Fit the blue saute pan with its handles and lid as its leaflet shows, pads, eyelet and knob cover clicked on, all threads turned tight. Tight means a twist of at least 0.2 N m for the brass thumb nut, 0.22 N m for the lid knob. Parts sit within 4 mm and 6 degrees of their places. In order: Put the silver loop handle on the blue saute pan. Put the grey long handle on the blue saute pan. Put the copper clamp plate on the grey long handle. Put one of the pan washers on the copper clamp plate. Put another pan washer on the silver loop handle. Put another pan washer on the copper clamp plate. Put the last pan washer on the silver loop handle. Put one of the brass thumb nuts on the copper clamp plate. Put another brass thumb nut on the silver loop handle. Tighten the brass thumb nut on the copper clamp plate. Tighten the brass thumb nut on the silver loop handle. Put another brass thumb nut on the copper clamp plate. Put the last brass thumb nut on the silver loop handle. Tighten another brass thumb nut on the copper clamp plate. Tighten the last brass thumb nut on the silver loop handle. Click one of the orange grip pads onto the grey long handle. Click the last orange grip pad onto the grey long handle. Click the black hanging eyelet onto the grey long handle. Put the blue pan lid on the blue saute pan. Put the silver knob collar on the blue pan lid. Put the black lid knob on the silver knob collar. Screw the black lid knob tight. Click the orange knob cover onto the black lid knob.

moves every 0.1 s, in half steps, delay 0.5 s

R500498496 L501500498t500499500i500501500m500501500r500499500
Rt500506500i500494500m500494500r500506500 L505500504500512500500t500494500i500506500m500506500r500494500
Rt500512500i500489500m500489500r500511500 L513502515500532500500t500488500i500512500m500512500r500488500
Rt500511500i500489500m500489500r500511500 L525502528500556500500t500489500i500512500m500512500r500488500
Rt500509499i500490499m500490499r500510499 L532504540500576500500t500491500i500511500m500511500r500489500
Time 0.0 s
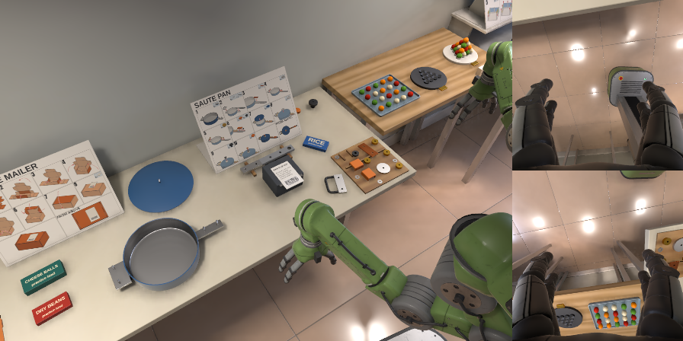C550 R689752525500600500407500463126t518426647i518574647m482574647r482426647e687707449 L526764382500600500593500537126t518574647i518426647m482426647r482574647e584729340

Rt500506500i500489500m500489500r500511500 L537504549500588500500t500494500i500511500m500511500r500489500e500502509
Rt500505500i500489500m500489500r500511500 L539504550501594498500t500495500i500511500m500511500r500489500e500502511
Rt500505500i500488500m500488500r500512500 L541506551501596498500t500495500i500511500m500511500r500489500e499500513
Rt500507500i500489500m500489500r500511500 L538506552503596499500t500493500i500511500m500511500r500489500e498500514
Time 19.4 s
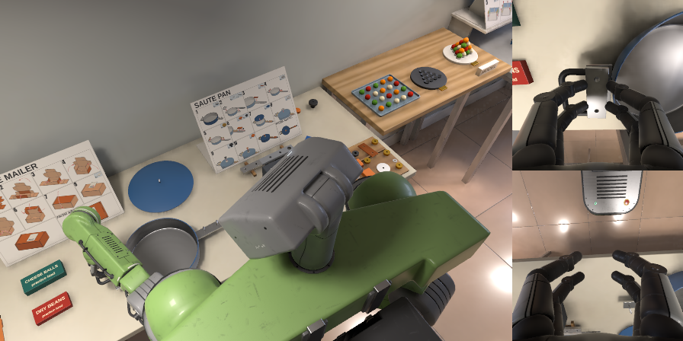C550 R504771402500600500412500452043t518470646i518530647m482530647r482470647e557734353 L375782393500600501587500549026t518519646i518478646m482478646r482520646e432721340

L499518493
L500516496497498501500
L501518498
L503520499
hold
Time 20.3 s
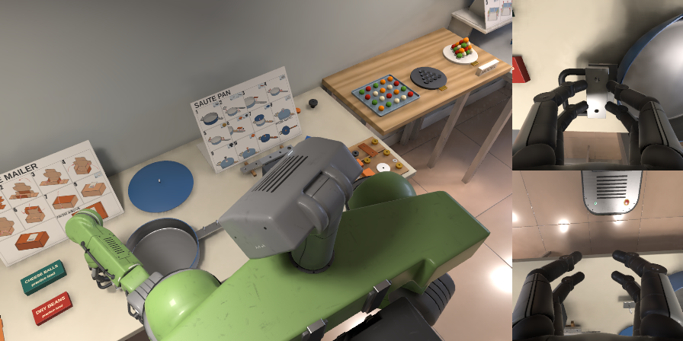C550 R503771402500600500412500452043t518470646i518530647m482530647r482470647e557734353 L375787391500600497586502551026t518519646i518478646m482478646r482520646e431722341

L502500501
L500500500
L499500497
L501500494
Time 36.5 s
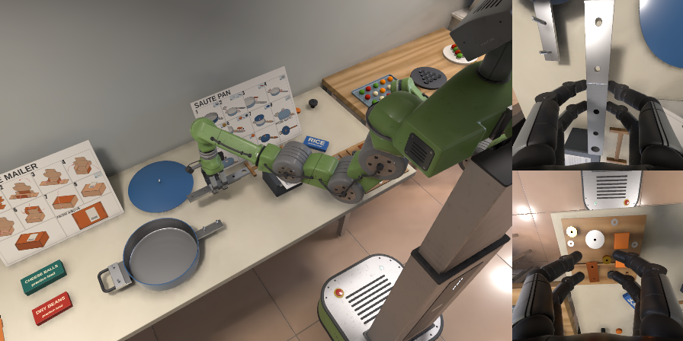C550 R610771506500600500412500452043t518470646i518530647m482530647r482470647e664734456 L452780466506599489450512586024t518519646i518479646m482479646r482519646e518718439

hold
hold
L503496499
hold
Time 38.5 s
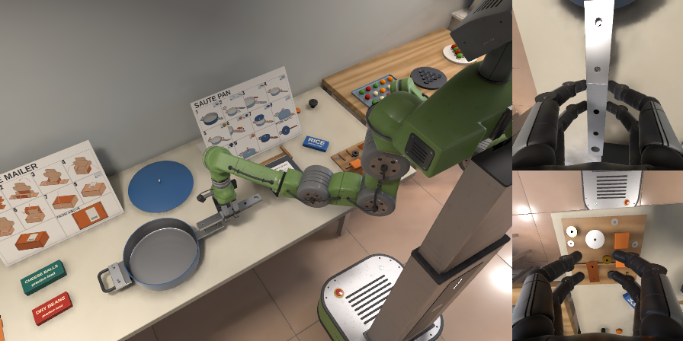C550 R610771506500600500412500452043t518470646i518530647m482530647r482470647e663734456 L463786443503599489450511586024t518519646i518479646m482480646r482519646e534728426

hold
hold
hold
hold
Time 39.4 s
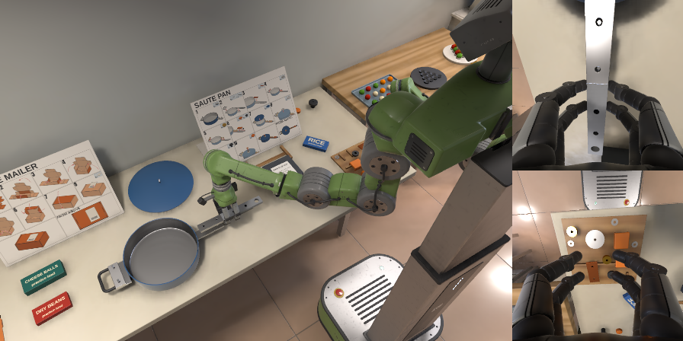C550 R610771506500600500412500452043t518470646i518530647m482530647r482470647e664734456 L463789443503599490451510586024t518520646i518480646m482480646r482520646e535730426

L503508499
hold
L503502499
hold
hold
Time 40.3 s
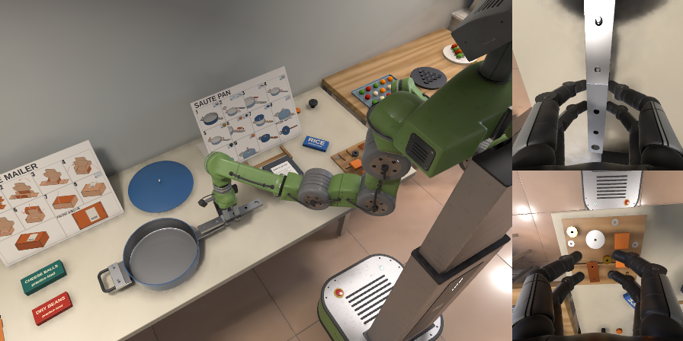C550 R610771506500600500412500452043t518470646i518530647m482530647r482470647e663734456 L463792443503599490450510586024t518519646i518480646m482480646r482520646e535731426

L501494494
L502494495t500478490
L504494495
L506496496
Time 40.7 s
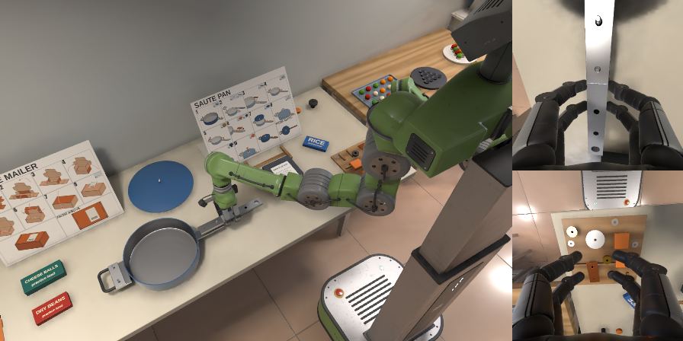C550 R610771506500600500412500452043t518470646i518530647m482530647r482470647e663734456 L463793443503599490450510586024t518519646i518480646m482480646r482520646e534731426

L508496497
L509496500
L507496503
L505496504
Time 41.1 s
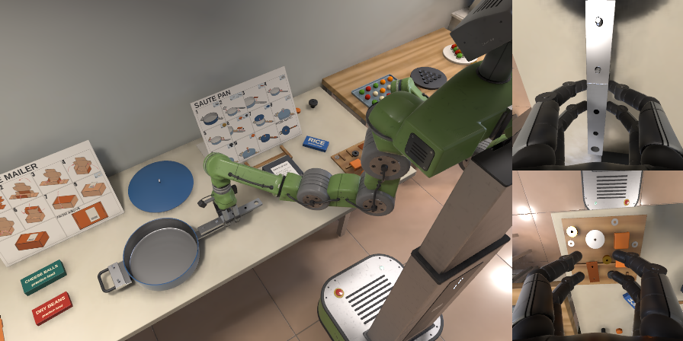C550 R610771506500600500412500452043t518470646i518530647m482530647r482470647e664734456 L463792443504599490451510586024t518520646i518480646m482480646r482520646e534731426

L502496505
L501496503
hold
L503498497
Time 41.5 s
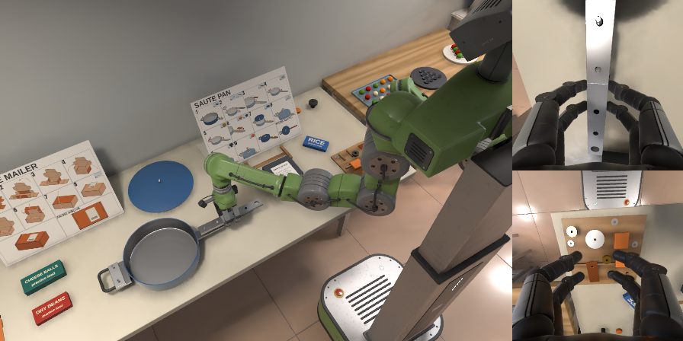C550 R610771506500600500412500452043t518470646i518530647m482530647r482470647e664734456 L463792443503599490451510587024t518520646i518480646m482480646r482520646e535731425

hold
L503498497
hold
hold
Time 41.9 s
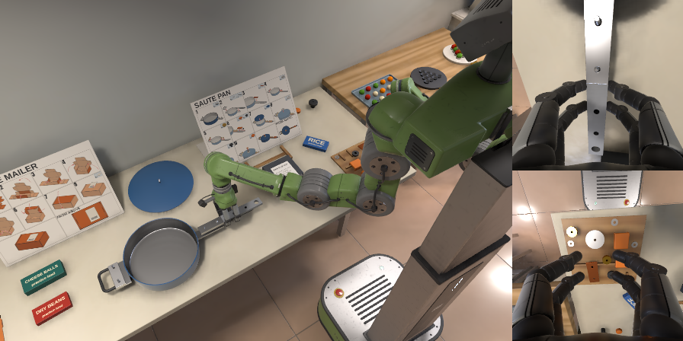C550 R610771505500600500412500452043t518470646i518530647m482530647r482470647e663734456 L463792443503599490450510586024t518519646i518479646m482480646r482520646e534731426

L503508499
L503516499
L503512499
hold
hold
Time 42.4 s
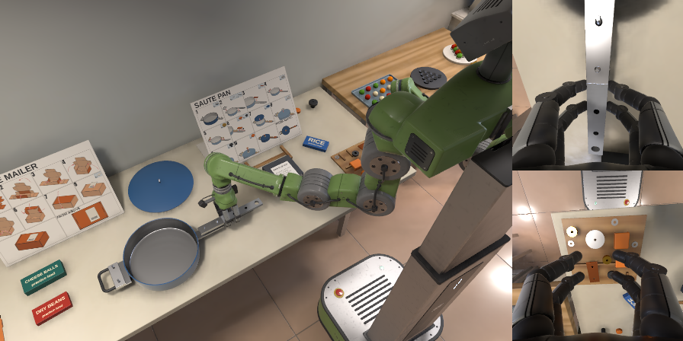C550 R610771506500600500412500452043t518470646i518530647m482530647r482470647e664734456 L463793443503599490450510586024t518519646i518480646m482480646r482520646e535731426

R481498513 L503500499t500483493i500522491m500521492r500480493
R455498533 L503498499t500494498i500508498m500508498r500493498
R433500558 L503480499t500501500i500499500m500499500r500501500
R428500580 L502458501500498500500t500501500i500499500m500499500
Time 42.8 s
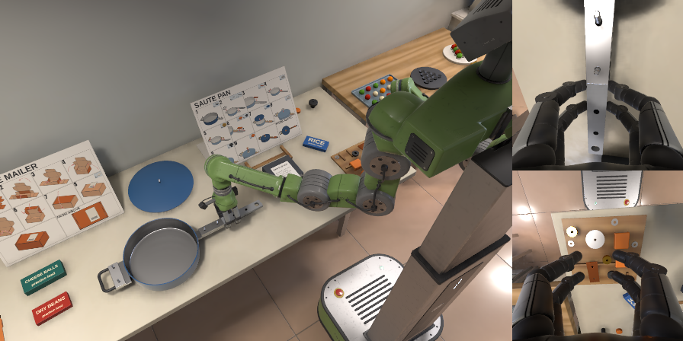C550 R610771506500600500412500452043t518470646i518530647m482530647r482470647e664734456 L463795443503599490451510586024t518519646i518479646m482480646r482520646e534732426

R456496605 L502438501500496500500t500501500i500498500m500498500r500501500
R498496619 L508432501500492500500t500501500i500498500m500498500r500501500
R548496615 L537434516499480502500t500505500i500495500m500495500r500506500
R585498600 L567440536499470502500t500505500i500495500
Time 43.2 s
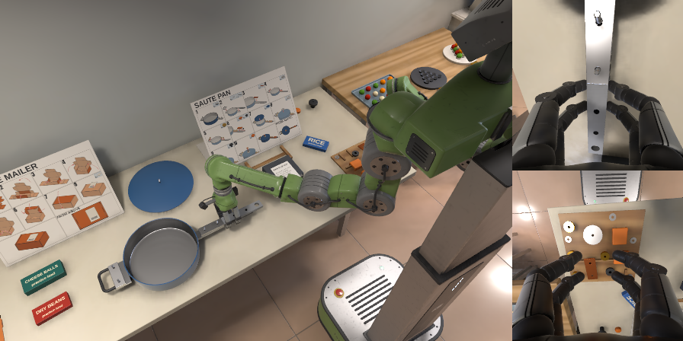C550 R606771509500600500412500452043t518470646i518530647m482530647r482470647e659734460 L463795443503599490451510586025t518520646i518479646m482479646r482520646e535733426

R607498589 L596462555497466501500t500504500
R614498578 L609486570497464501500t500502500
R619498572 L611500581497464501500m500499500
R623498563 L605502590498466499500
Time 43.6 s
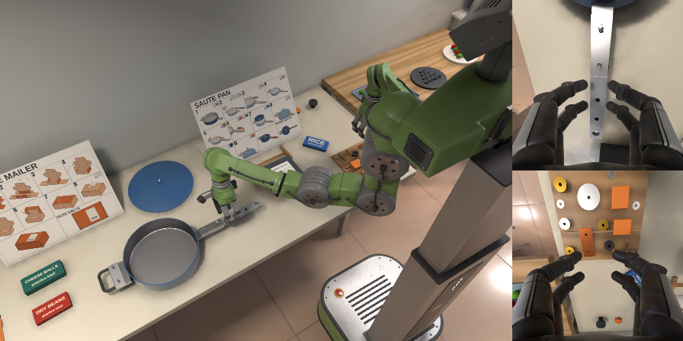C550 R596771529501600499412500452043t518470646i518530647m482530647r482470647e645732475 L463785443503599491448510585029t518522647i518477647m482477646r482522647e535728425

R629500550e517500512 L598500595500466500500e532502516
R633500536 L597500597500466500500
R636498523 L601500592500466500500
R638498510e521500503 L609500585500466500500e525504518
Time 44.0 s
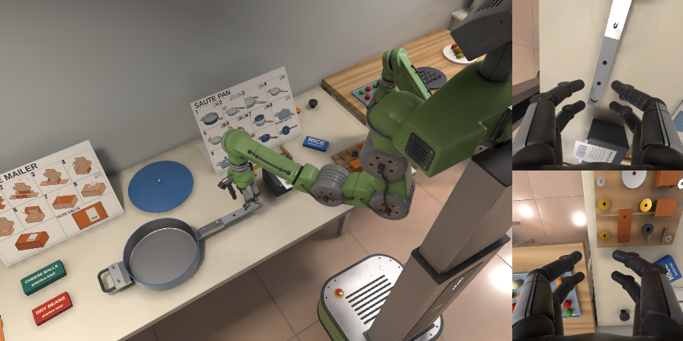C550 R616771549500600499412499452043t518470646i518530647m482530647r482470647e648731483 L481776454502599490430509570039t518527647i518473647m482473646r482527647e547728426

R632500499e519504502 L617500573499464502500e530500511
R620500489e518506499 L623500563499464502500e530500507
R596500485 L626500555500466500500e528504506
R568498484 L627500549500466500500e527504508
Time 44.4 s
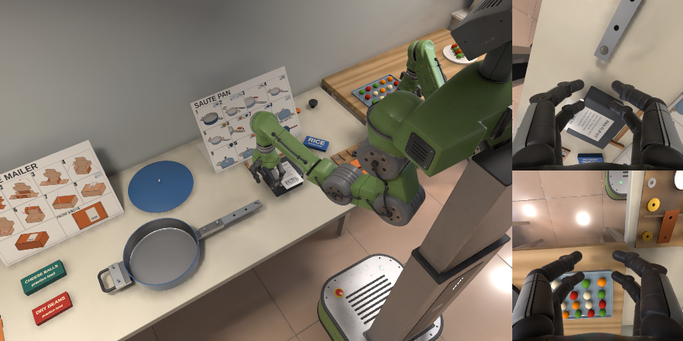C550 R642771560499600499412499452043t518470646i518530647m482530647r482470647e654730487 L501776474503599490414508551040t518528647i518472647m482472647r482528647e555730429

R533498488 L628500547500466500500e526502511
R511498494e501502498 L628502547500466500500e522498519
L627502549500466500500e523496528
Re499502502 L625500553500466500500e523492536
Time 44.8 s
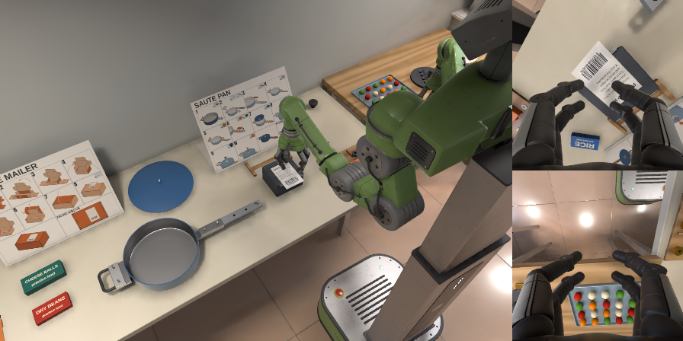C550 R669771561499600500412499452043t518470646i518530647m482530647r482470647e661730487 L525776490503599490404506528040t518528647i518472647m482472647r482528647e561730431

L627500554498466499500e526490544
L627500554500466500500e530492552
L627504554500466500500
L624512552500464500500
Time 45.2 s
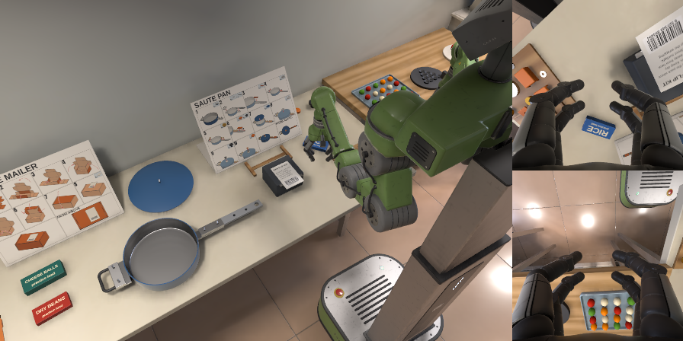C550 R678771559500600500412500452043t518470646i518530647m482530647r482470647e663730486 L552776500504599490400504504040t518528647i518472647m482472647r482528647e567731433

L614524550500462500500
L597538543500464500500
L565548526500470500500
L532548512502478501500
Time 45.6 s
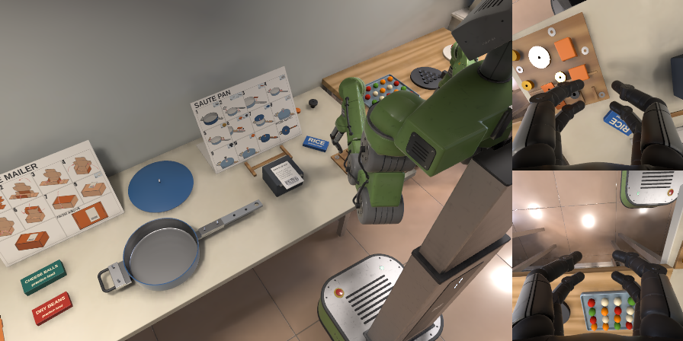C550 R678771559500600500412500452043t518470646i518530647m482530647r482470647e663730487 L578777512505599489402502480040t518528647i518472647m482472647r482528647e572728442

L511532500503488499500
hold
Re498468490
Re498468490
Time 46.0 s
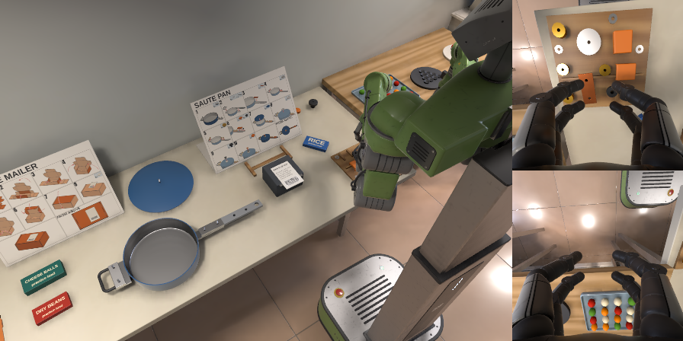C550 R678771559500600500412500452043t518470646i518530647m482530647r482470647e663731486 L601782522505599489410500456040t518528647i518472647m482472647r482528647e581732455

hold
hold
hold
L497498497
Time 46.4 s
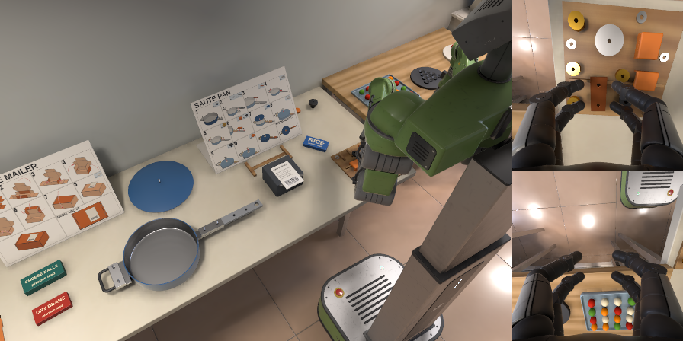C550 R678771559500600500412500452043t518470646i518530647m482530647r482470647e663731486 L606788524506599490415499447040t518528647i518472647m482472647r482528647e583736456

hold
hold
L499500497
hold
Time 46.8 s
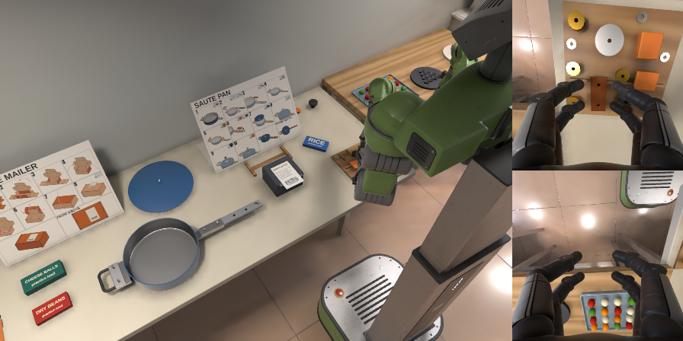C550 R678771559500600500412500452043t518470646i518530647m482530647r482470647e663731487 L606788524506599490415500447040t518528647i518472647m482472647r482528647e583736456

L499508497
L502522496500498500500
L502534495
L502536496
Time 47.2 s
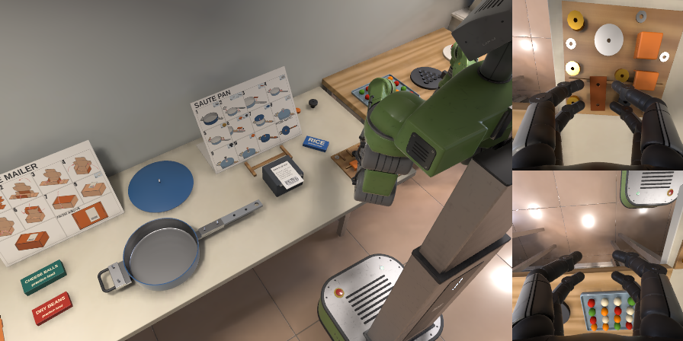C550 R678771559500600500412500452043t518470646i518530647m482530647r482470647e663731486 L606788524506599490415500447040t518528647i518472647m482472647r482528647e582736456

L500534496
L499532497
L499524497
L499510497
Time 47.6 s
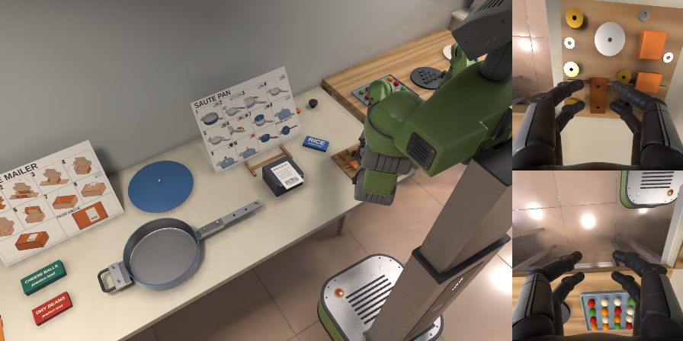C550 R678771559500600500412500452043t518470646i518530647m482530647r482470647e663731486 L606792524506599490416500446040t518528647i518472647m482472647r482528647e582737456

L499502497
hold
L499502497t500495500i500505500m500504500r500495500
hold
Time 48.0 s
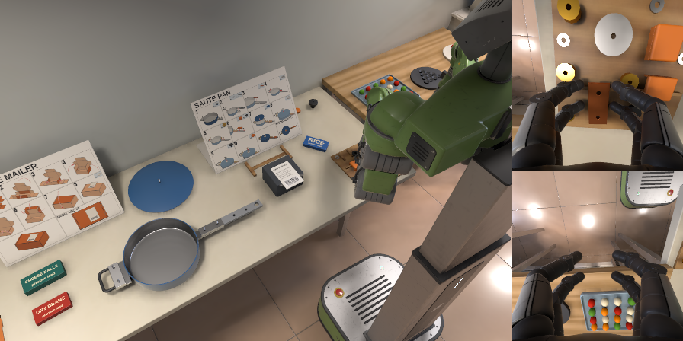C550 R678771559500600500412500452043t518470646i518530647m482530647r482470647e663731486 L606799524506599490416500446040t518528647i518472647m482472647r482528647e582740455

Lt500495500m500504500
Lt500495500i500505500m500504500r500495500
Lt500500499i500501500m500504500
Lt500501500i500500499m500499500r500495500
Lt500495499i500506499m500505499r500495499
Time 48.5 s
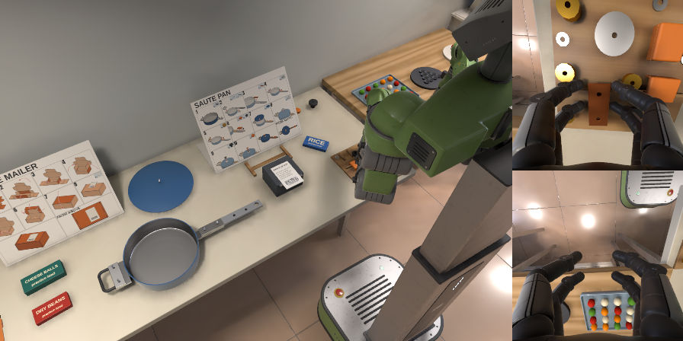C550 R678771559500600500412500452043t518470646i518530647m482530647r482470647e663731487 L606800524506599490416500446038t518527647i518473646m482473646r482528646e582740455

Lt500488497i500514496m500512496r500488496
Lt500484495i500521493m500520493r500480493
Li500522493m500520493r500480493
L499498497i500521492
L499490497i500521493
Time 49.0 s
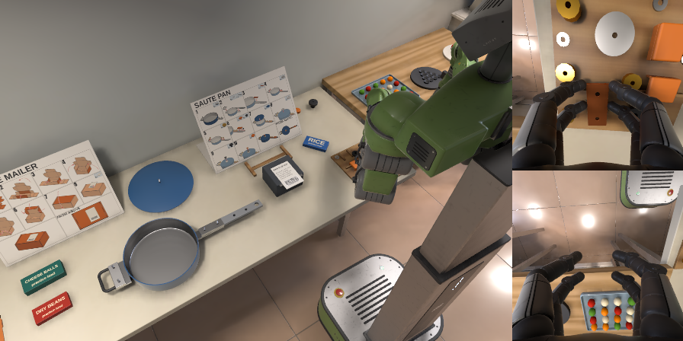C550 R678771559500600500412500452043t518470646i518530647m482530647r482470647e663731487 L606799524506599490416500446033t518524647i518476647m482476647r482524647e582740455

L499478497
L499468497t500490496i500514495m500512496r500488496
L500468496t500492497i500513496m500512496r500490497
L499464497m500513496
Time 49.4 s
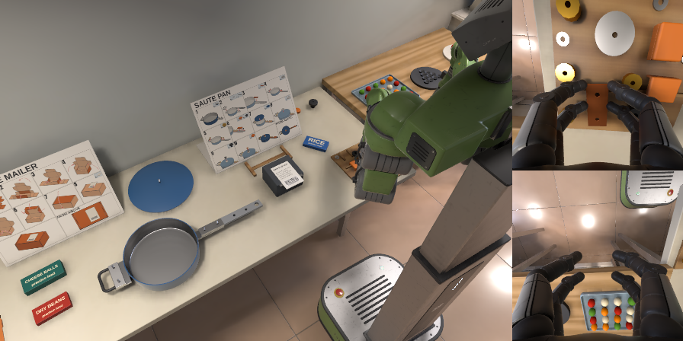C550 R678771559500600500412500452043t518470646i518530647m482530647r482470647e663731487 L606800524506599490416500446029t518521647i518477646m482478646r482522646e582740455

L499472497t500491497i500516494m500515494r500489496
Lt500489496i500517493m500516494r500486495
L499496497t500488496i500519493m500518493r500484495
hold
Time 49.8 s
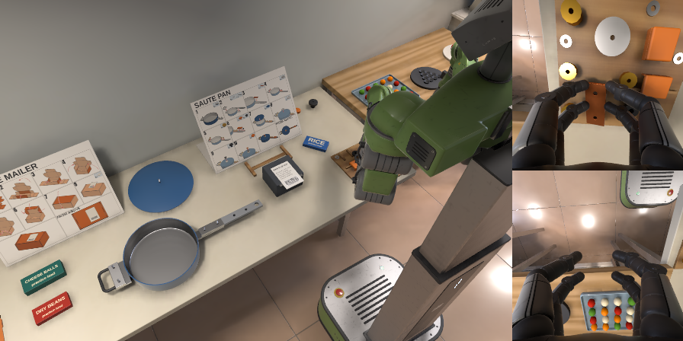C550 R678771559500600500412500452043t518470646i518530647m482530647r482470647e663731486 L606795524506599490416500446023t518518646i518479646m482480646r482519645e582739455

hold
L493468495501508498500m500519492
L482436490501516498500
L452422479500526496500
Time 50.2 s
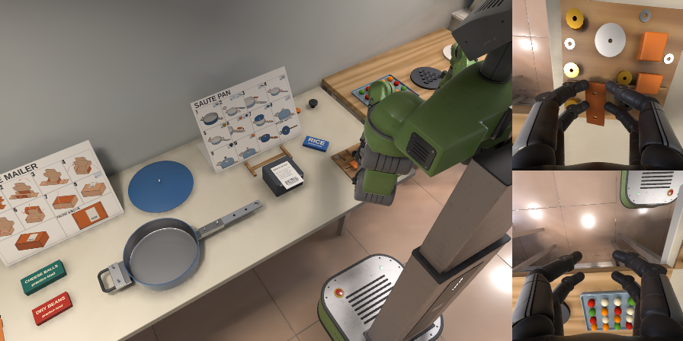C550 R678771559500600500412500452043t518470646i518530647m482530647r482470647e663731486 L606791524506599490416500446023t518518645i518479646m482480646r482518645e582737455

L423428466500532496500
L398446458500534496500i500521492
L386466452500534496500
L380484450498532495500
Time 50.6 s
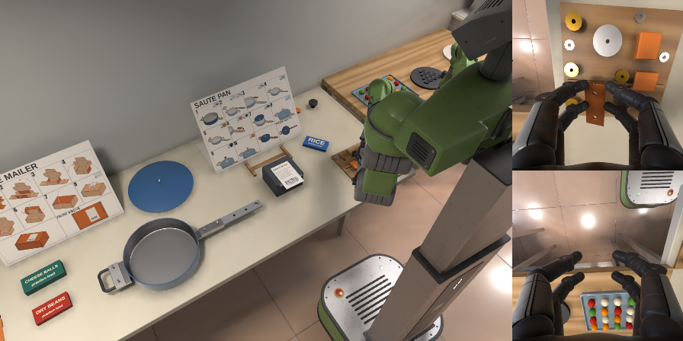C550 R678771559500600500412500452043t518470646i518530647m482530647r482470647e663731486 L605787523507599490414501449023t518517645i518479647m482479646r482518645e582737455

L379494451497530497500
L378500451499528497500
L378500449499528497500
L378500449499528497500e472490475
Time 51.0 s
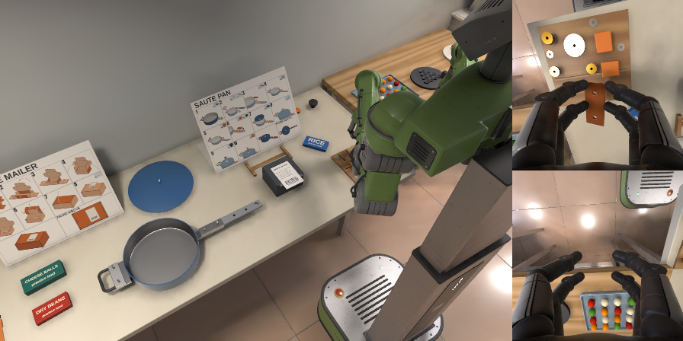C550 R678771559500600500412500452043t518470646i518530647m482530647r482470647e663730486 L588774517508599490405504469023t518517645i518479647m482479646r482518645e576730450

L378498449501528498500e473496482
L379500447501528498500e473500488
L380500445499528497500e471498492
L382500440500528496500e468496493
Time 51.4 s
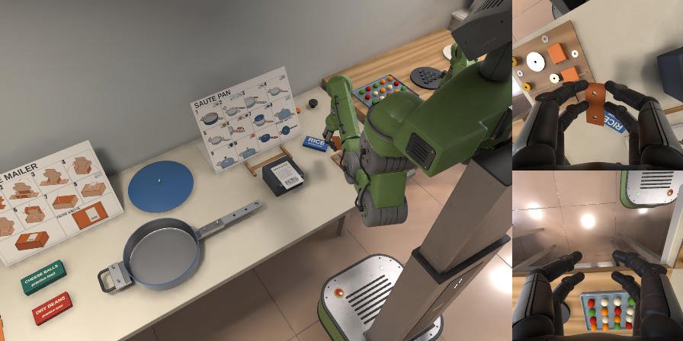C550 R678771559500600500412500452043t518470646i518530647m482530647r482470647e663730487 L563773507510599488401508490023t518517645i518479647m482479646r482518645e569725440

L384498436502528496500e468494493
L388500431502528496500e468496493
L391500426501530498500e466494492
L395498421501530498500e465492491
